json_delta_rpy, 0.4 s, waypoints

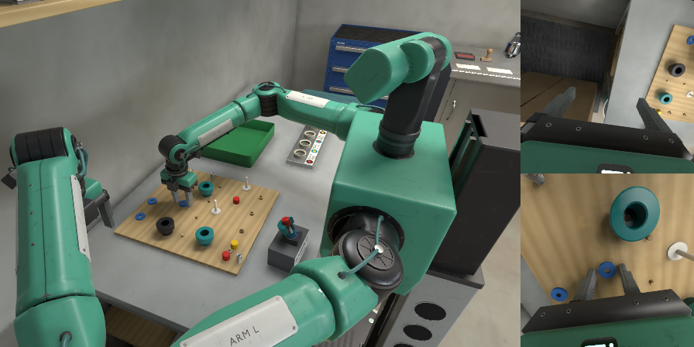R 640 -64 27, -1 -1 -100, -100 6 1, 42. L 571 341 278, 1 0 -100, 0 -100 0, 110. Camera 118 619 767, 27 -75 -60, -94 -35 2

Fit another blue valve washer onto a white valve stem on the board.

{"right": {"position": {"x": 0.2, "y": -0.9, "z": -1.7}}, "left": {"position": {"x": 0.0, "y": 0.0, "z": -0.1}}}
